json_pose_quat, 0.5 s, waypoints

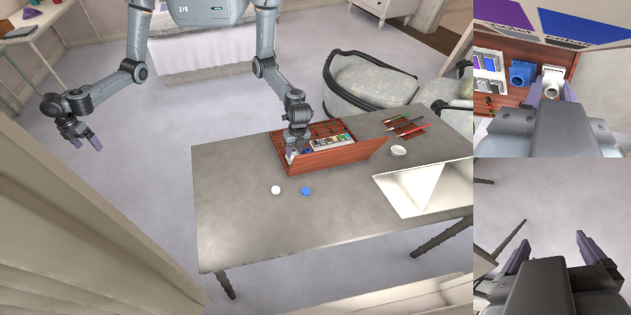R 519 -439 167, 0 0 -100, 0 -100 0, 94. L 334 404 65, 0 0 -100, 43 -91 0, 37. Base. Camera 992 375 789, -62 -22 -75, -23 97 -9
{"right": {"position": [0.519, -0.439, 0.167], "rotation": [0.000, -1.000, 0.000, 0.000], "gripper": 0.094}, "left": {"position": [0.334, 0.404, 0.065], "rotation": [0.000, 0.976, 0.218, 0.000], "gripper": 0.037}, "base": [0.000, 0.000, 0.000]}

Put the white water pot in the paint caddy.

{"left": {"position": [0.334, 0.404, 0.049], "rotation": [0.000, 0.976, 0.218, 0.001], "gripper": 0.027}}
